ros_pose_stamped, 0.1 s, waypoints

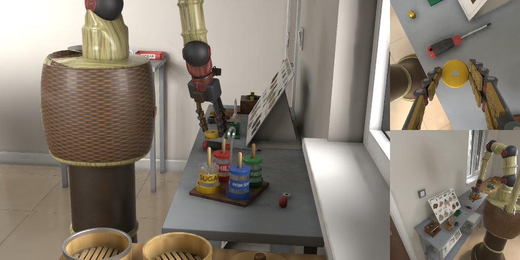R 413 -138 105, 18 32 -93, 89 -46 1, 53. Camera 472 -1832 603, -7 96 -29, 100 7 1
pose: {position: {x: 0.4131, y: -0.1384, z: 0.1052}, orientation: {x: -0.839, y: -0.510, z: -0.164, w: 0.093}}
gripper: {position: 0.0535}

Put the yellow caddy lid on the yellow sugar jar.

pose: {position: {x: 0.4136, y: -0.1915, z: 0.1552}, orientation: {x: -0.900, y: -0.392, z: -0.174, w: 0.075}}
gripper: {position: 0.0441}
